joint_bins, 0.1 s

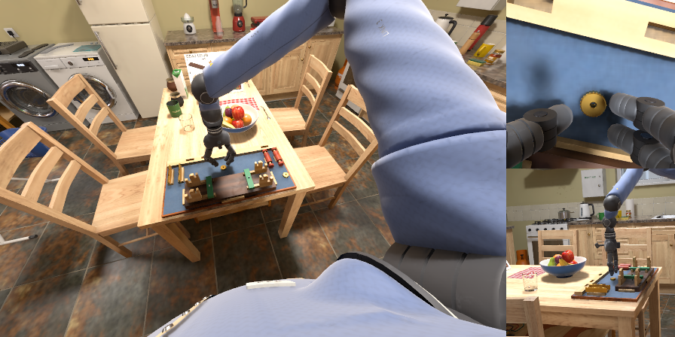R joints 114 15 -127 107 -55 13 -101, 710 -14 75, 0 0 -100, 17 -99 0, 32, tips 0 -28 177, 15 26 178, -15 27 178. Torso joints 609. Base. Camera 132 -23 671, 63 -16 -76, -25 -97 0

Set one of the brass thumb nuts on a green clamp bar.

127 128 128 128 128 127 128 54 128 128 128 128 128 128 128 128 128 128 128 128 128
